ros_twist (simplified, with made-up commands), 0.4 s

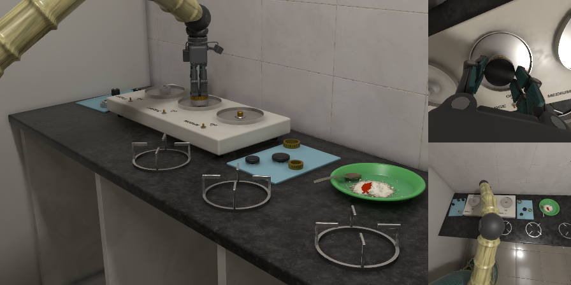R 890 -292 125, 0 1 -100, -69 -73 0, 58. Base. Camera -443 -1576 597, 69 64 -34, 67 -74 -2

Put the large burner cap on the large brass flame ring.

twist: {linear: {x: 0.001, y: -0.002, z: -0.004}, angular: {x: 0.00, y: 0.00, z: 0.00}}
gripper: {position: 0.072}
cmd_vel: {linear: {x: 0.000, y: 0.000}, angular: {z: 0.000}}
